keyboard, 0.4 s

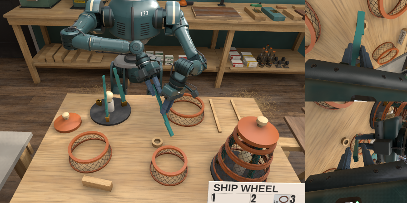R 29 568 762, 42 72 -56, 70 -65 -30, 28. L 67 620 698, -31 93 -18, -62 -34 -70, 19. Base. Camera 766, 1 63 77, 100 -2 0

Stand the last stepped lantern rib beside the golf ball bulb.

R> f1 x27 L> x19
